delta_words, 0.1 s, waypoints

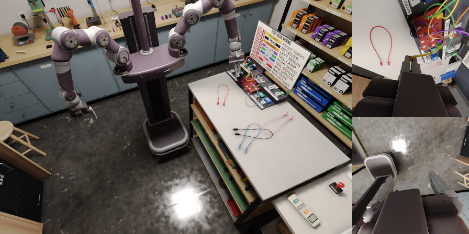R -614 857 702, 0 100 0, -93 0 -36, 94. L 363 834 1043, 20 92 -34, 94 -28 -20, 8. Base. Camera 978, -6 78 63, 100 8 0

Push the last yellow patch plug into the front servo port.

R up 1 tipaway 0 L up 10 away 50 tipaway 23 cw 17 tipright 11 close 8 B500500500
